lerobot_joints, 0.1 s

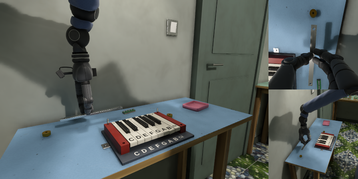R joints 112 14 119 92 53 21 -117, 612 -786 872, -3 0 -100, 17 -99 0, 0, tips 0 -11 177, 15 8 178, -15 8 178. Torso joints 665. Base. Camera 608 -241 1047, -33 -92 -20, -94 34 -1
{"j1.pos": 111.7, "j2.pos": 14.2, "j3.pos": 119.4, "j4.pos": 92.3, "j5.pos": 53.2, "j6.pos": 21.2, "j7.pos": -117.3, "grip.pos": 0, "thumb_x.pos": 0.0, "thumb_y.pos": -10.6, "thumb_z.pos": 176.5, "index_x.pos": 15.2, "index_y.pos": 7.9, "index_z.pos": 178.2, "middle_x.pos": -15.2, "middle_y.pos": 7.8, "middle_z.pos": 178.5, "t1.pos": 665.0, "forward.pos": 0.0, "left.pos": 0.0, "turn_left.pos": 0.0}

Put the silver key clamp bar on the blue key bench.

{"j1.pos": 109.8, "j2.pos": 15.0, "j3.pos": 120.9, "j4.pos": 91.5, "j5.pos": 52.0, "j6.pos": 19.3, "j7.pos": -117.4, "grip.pos": 0, "thumb_x.pos": 0.0, "thumb_y.pos": 9.4, "thumb_z.pos": 166.4, "index_x.pos": 15.2, "index_y.pos": -8.0, "index_z.pos": 170.2, "middle_x.pos": -15.2, "middle_y.pos": -8.2, "middle_z.pos": 170.5, "t1.pos": 664.2, "forward.pos": 0.1, "left.pos": 0.0, "turn_left.pos": 0.0}
